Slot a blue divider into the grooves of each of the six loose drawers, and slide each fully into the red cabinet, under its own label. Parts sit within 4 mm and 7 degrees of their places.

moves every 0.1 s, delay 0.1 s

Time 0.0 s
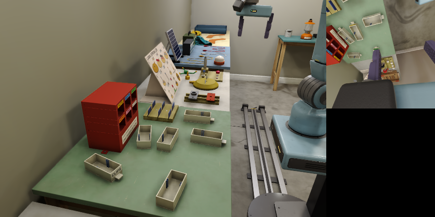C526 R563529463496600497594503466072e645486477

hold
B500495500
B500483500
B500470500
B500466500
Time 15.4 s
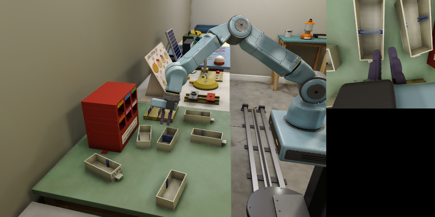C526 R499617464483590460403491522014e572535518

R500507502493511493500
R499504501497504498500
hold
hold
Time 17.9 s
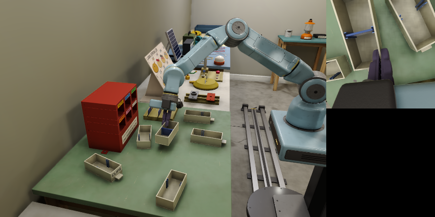C526 R497614463478588457411501546002e574531515

R493478484499537501500
R493481485499535501500
R493483487499531502500
R494485488499529502500
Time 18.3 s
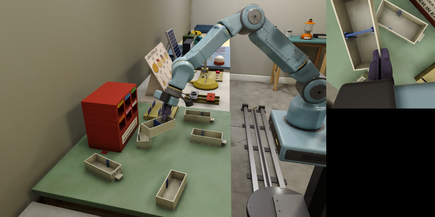C526 R494605456458587472446501584002e581518493

R494485488500529502500
R494485488500529501500
R493485487500529501500
R494485488500529502500
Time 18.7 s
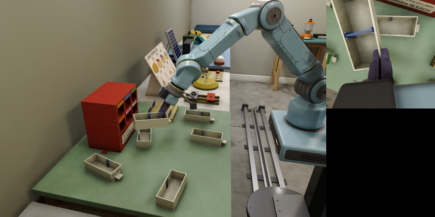C526 R491598451448585493487501599002e587515469

R492486489501529502500
R489486489501528501500
R489492492501519501500
R491497497501509501500
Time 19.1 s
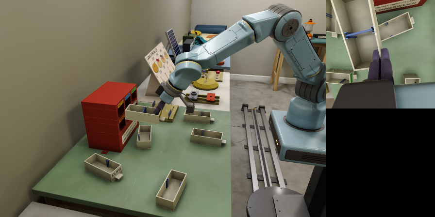C526 R487591446448584515528501596002e589521452

R494500502500503500500
R497501501
hold
hold
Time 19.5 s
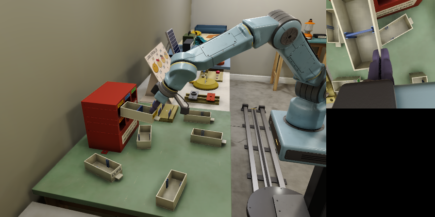C526 R485591446448584518533500594002e588523451

hold
R499501499
R498501497
R497502497
R496503498
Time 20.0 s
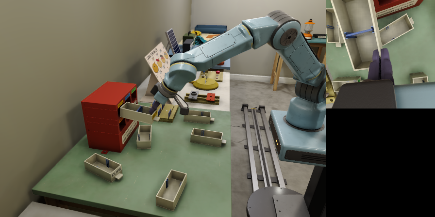C526 R485592445448584518533500594002e587524451

R496504498
R496503498
R496502498
R496501500
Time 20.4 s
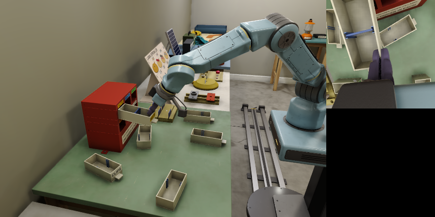C526 R483593444448584518533500594002e586526450

R496500501500499499500
R496499502499498498500
R496499503499498498500
R496498503500498498500
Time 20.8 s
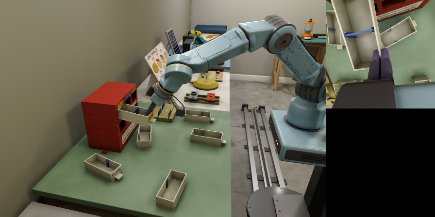C526 R481592445449584517532501595002e584527453

R496498503500498499500
R496499503499498499500
R496499503499497499500
R495499503500498499500
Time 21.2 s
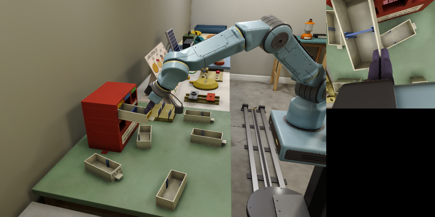C526 R480592446450586514529501596002e582527455

R496499502500498499500
R495499502
R495499502500499499500
R495500502
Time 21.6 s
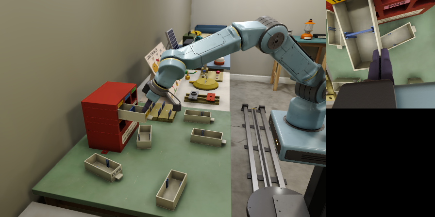C526 R478591448451586513526500596002e580529457

R496500502500499500500
R496500502500499500510
R496500502500499499508
R497500501
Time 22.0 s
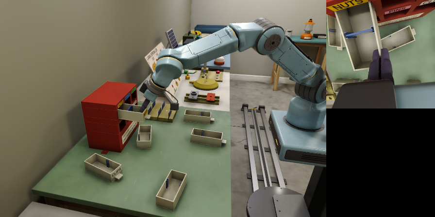C526 R476591448451587512525500597007e578530458

hold
hold
hold
hold
hold
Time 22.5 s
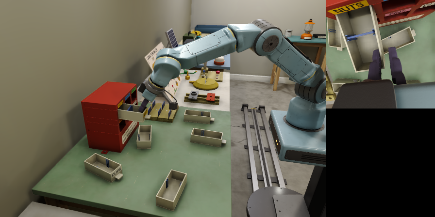C526 R475591448452587512525500597014e578530458

R500496499
R500492498
R504488495
R509486491499500499500
R515490486499500497500
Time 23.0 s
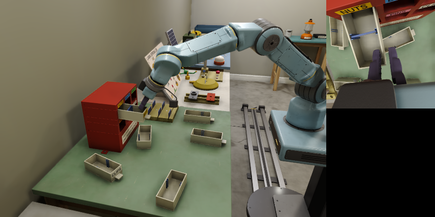C526 R477587447452587512525500597014e580528458

R519498483499500495500
R516506484499500496500
R508511488499500497500
R497513494
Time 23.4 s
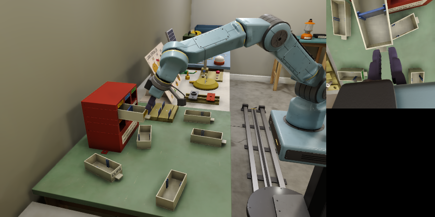C526 R483587440457590510525501597014e583527455

R487511499500500500500
R479504503501500502500
R472501507501500504500
R466501509501500506500
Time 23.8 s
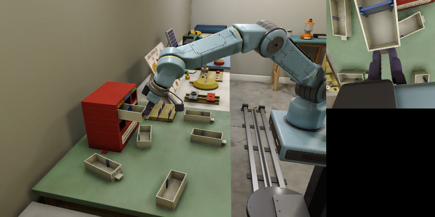C526 R477590440456589511525500597014e576535455

R467499508502500508500
R470499507502500508500
R474500506502500507500
R482500505501500506500
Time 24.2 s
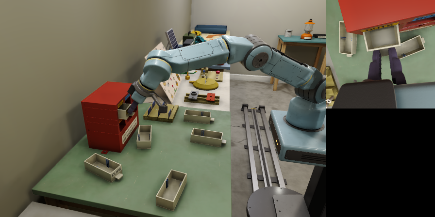C526 R464590443447584514525500597014e569547457

R489501502
R495499501500500502500
R497500501
hold
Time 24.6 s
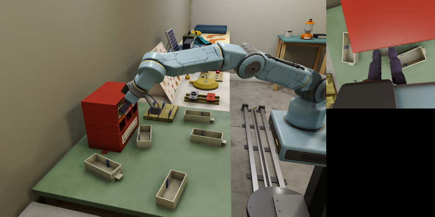C526 R459590445443581514525500597014e567550457

R499500500
hold
hold
R504500499
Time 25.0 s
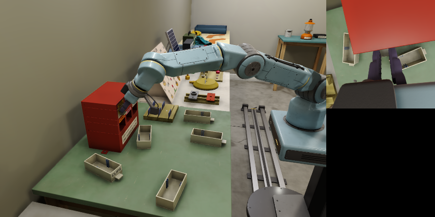C526 R459590444443581514525501597014e567550457

R510500498
R520500501496503499500
R527503506492507498500
R530507519486513496500
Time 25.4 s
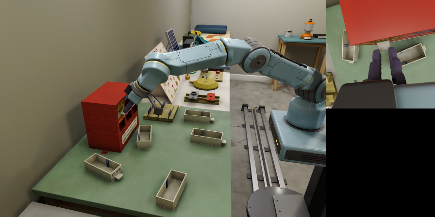C526 R465590445444582513528504596014e574538457

R530512531479520494500
R528516542474525491500
R528518546473528489500
R527518547474529487500
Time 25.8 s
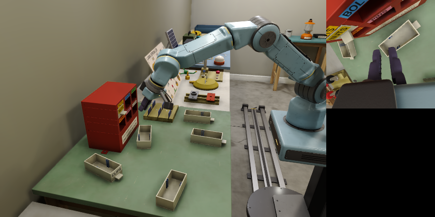C526 R478596460455589500558529576014e578525470

R527518547475530486500
R526518548477531484500
R526518547478531482500
R526518546480530482500
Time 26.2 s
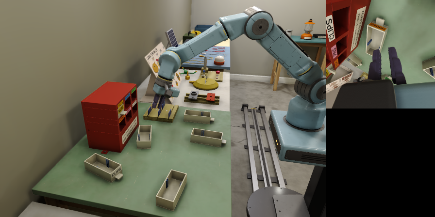C526 R490604480471594483590532528014e578522486

R526518547481530481500
R523518541485526482500
R517518531489520485500
R511517518493512490500
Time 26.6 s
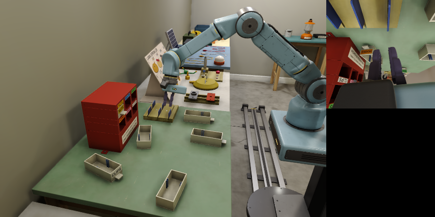C526 R500612498486594467598508482014e576525498

R505514509497506495500
R501508502
R500504501
hold
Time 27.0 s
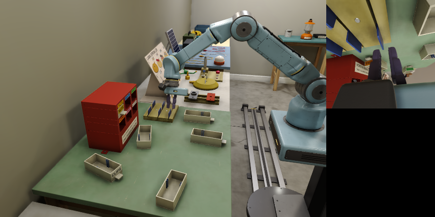C526 R502617502490593464596500473014e574527500

hold
R499504499500499500500
R499507498
R499510499
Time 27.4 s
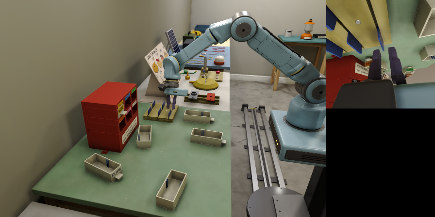C526 R502618502490593464597500474014e573528500

R500510499
R501509500
R501507500499500500486
R501505500
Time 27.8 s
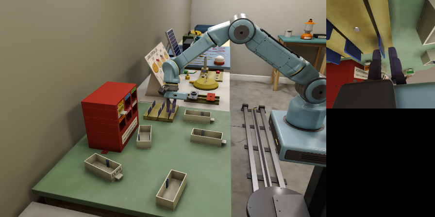C526 R502622502490593464597500474014e572530501

R500503500
hold
hold
hold
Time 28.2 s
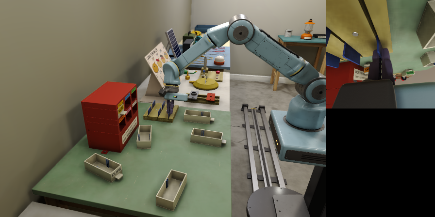C526 R503623501490592463597500474002e572530501

hold
R499497500
R500492499
R502482497
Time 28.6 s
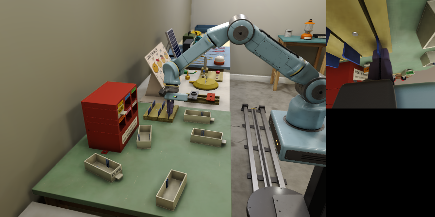C526 R503622501491592463597500474001e573529501

R505476493
R513478481
R522485468500501500500
R530492457
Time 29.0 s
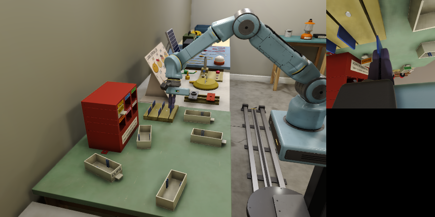C526 R507613495490592463596500474001e579520495

R535498452500502499500
R536501449500502499500
R535501450500501500500
R533501453500501500500
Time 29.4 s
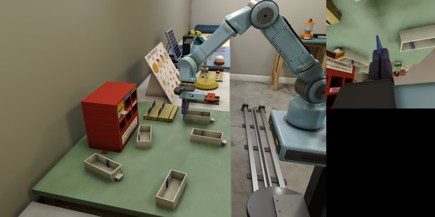C526 R522613474489592463596500471001e589511484

R530502458500501500500
R522505470500501500500
R513507483
R505506492e499501501
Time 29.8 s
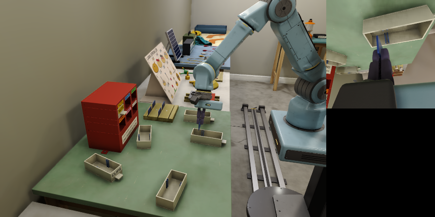C526 R533614458488592464595500470001e594507478

R501503498
hold
hold
R500502500
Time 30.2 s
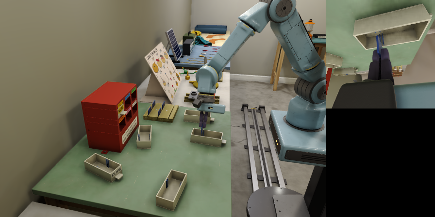C526 R534615457488592464595500470001e594508479

R500503500
R500505499499501500500
R500506499
R500509500
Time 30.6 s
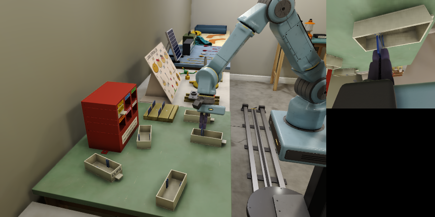C526 R534617457488592463595500469001e593509479

R500512500
R500514500
R500515500
R500513500
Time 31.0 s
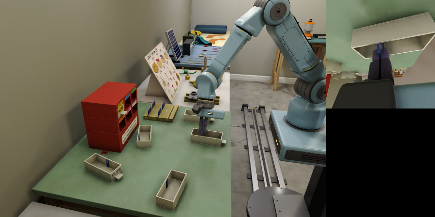C526 R533623457488592463595500469001e589511480

R500510500
R500506500
R500504500500500500510
R500502500500500500508
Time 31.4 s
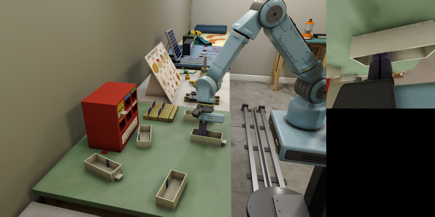C526 R534626457488592463595500469006e587513480

R500499500
hold
hold
hold
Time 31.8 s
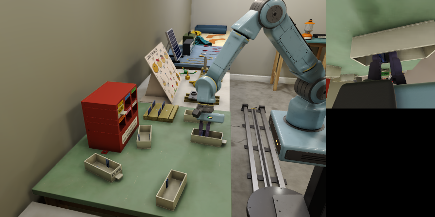C526 R534626457488592463595500469014e587513480

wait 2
R499497500
R499493500500499501500
R500486500502496502500
R501481498504492504500
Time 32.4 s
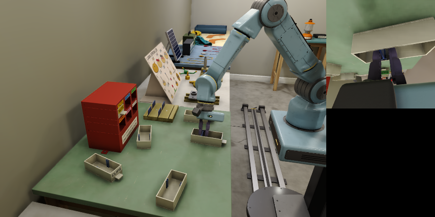C526 R533622457488592464596502471014e590511480

R505480494509481510500
R509483492515471515500
R511486490520464517500
R512490488522460516500
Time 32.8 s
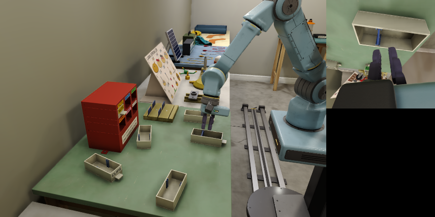C526 R537615453481595477597523513014e599505474

R512496488524458514500
R513502488525458512500
R513508488526459510500
R512511490526462507500
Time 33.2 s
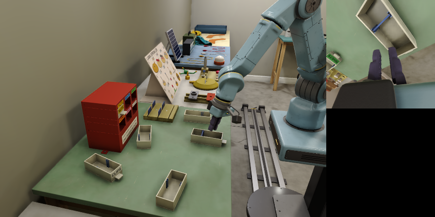C526 R542615448470595498562521575014e608503460

R510511491522469504500
R508510493516477503500
R504507497509488502500
R501504500
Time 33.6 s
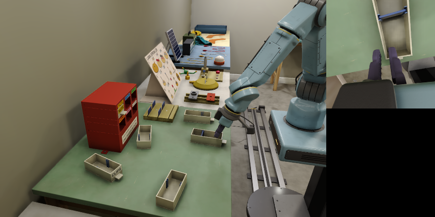C526 R546619446464593510531502595014e613507447

R500502500501500500500
hold
hold
hold
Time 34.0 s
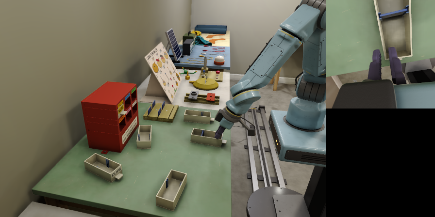C526 R546620445464593511531501595014e613507446

R501502501
R502506501
R502510501
R501512501
R500510501
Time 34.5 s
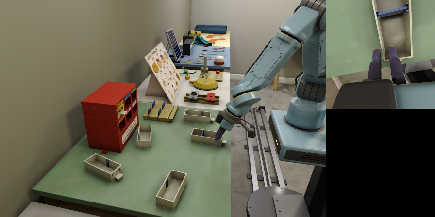C526 R546623446464593511531501595014e611509444

R500508501500501500486
R500506500
R500503500
R500501500
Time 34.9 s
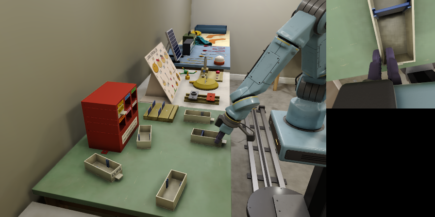C526 R546626446464593511531501595003e610511443

hold
hold
hold
hold
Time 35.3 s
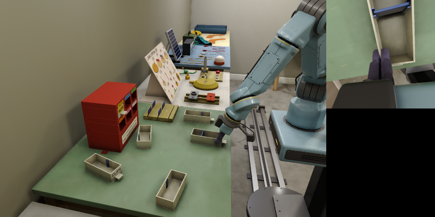C526 R546626446464593511532500595002e610511443

R500498500
R500493500
R498483500
R493474500
R481469501500500501500
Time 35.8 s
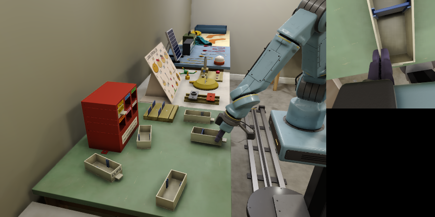C526 R546621446464593511531501595002e613507446

R468469501501501501500
R455472501501501502500
R447476501501500503500
R443477502501500503500
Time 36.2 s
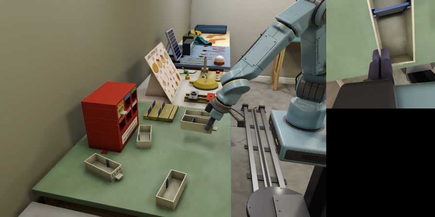C526 R530608447462592512532500595002e608507451

R444477501501501503500
R443476501
R443477502501501503500
R447479503
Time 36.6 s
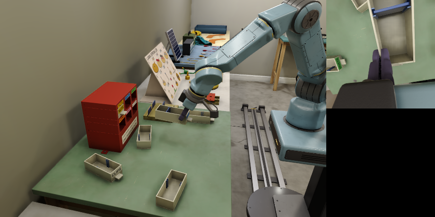C526 R505598447460590514533500594002e595515453

R454483501500500502500
R467489502500500502500
R479495502
R490499501
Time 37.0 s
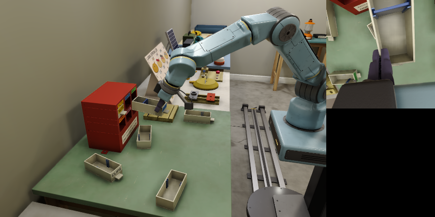C526 R488591449458589515534500594002e586523455

R495500501
hold
hold
hold
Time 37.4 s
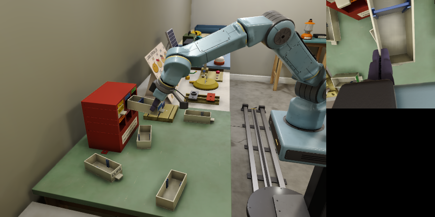C526 R486591449457589515534501594002e585524455

R499500500
R497501500
R496503499
R496504498
R496503498
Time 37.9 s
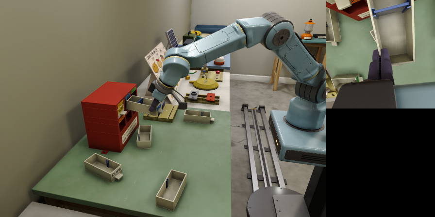C526 R485592449457589515534501594002e584525455

R496503498
R496503499
R496501500500499499500
R496500501
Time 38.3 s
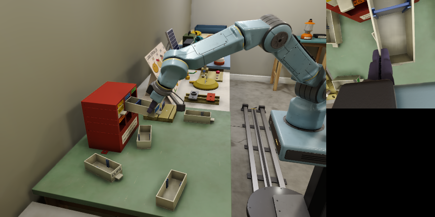C526 R483593448456589515534501594002e582527455

R496499503499498498500
R498499503499497498500
R497499504500497498500
R496498503500498498500
